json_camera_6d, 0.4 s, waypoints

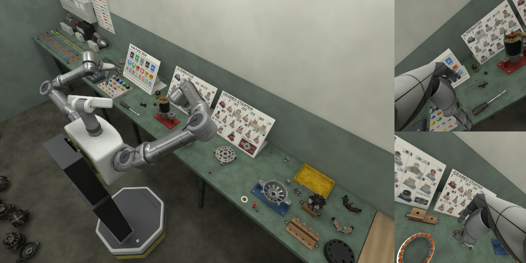R -16 -99 1374, -1 66 75, 89 -34 31, 10, tips 15 32 134, 16 70 136, 7 47 80, -11 43 71. L -583 -364 1561, -1 65 76, -67 55 -49, 104, tips 9 10 133, 25 -112 135, 6 -113 135, -11 -113 131. Base. Camera 1254, 2 -65 -76
{"right": {"position": [-0.016, -0.099, 1.374], "rotation": [-0.458, -0.674, 0.580, 0.889, -0.337, 0.309], "gripper": 0.010, "thumb": [0.015, 0.032, 0.134], "index": [0.016, 0.070, 0.136], "middle": [0.007, 0.047, 0.080], "ring": [-0.011, 0.043, 0.071]}, "left": {"position": [-0.583, -0.364, 1.561], "rotation": [0.740, 0.514, -0.433, -0.672, 0.554, -0.491], "gripper": 0.104, "thumb": [0.009, 0.010, 0.133], "index": [0.025, -0.112, 0.135], "middle": [0.006, -0.113, 0.135], "ring": [-0.011, -0.113, 0.131]}, "base": [0.000, 0.000, 0.000]}

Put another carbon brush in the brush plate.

{"right": {"position": [-0.016, -0.099, 1.373], "rotation": [-0.449, -0.679, 0.581, 0.893, -0.331, 0.303], "gripper": 0.011, "thumb": [0.015, 0.031, 0.134], "index": [0.016, 0.070, 0.136], "middle": [0.007, 0.047, 0.079], "ring": [-0.011, 0.043, 0.071]}, "left": {"position": [-0.583, -0.364, 1.561], "rotation": [0.739, 0.516, -0.433, -0.673, 0.551, -0.493], "gripper": 0.104, "thumb": [0.009, 0.010, 0.133], "index": [0.025, -0.112, 0.135], "middle": [0.006, -0.113, 0.135], "ring": [-0.011, -0.113, 0.131]}, "base": [-0.024, -0.125, -0.002]}
